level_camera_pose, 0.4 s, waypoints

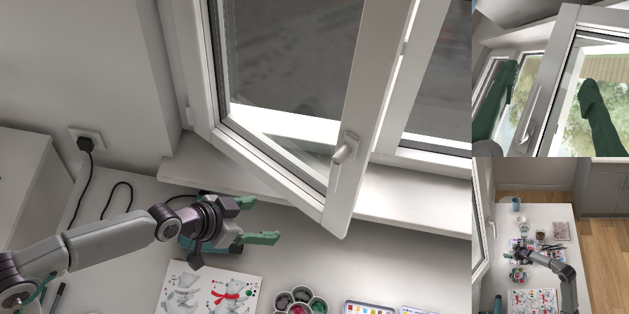R 3 1073 470, 70 65 29, -48 12 87, 70. Camera 2239, -3 87 49, 100 4 0
R501768367570565529452512587070

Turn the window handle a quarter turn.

R516765371578530555441506580070
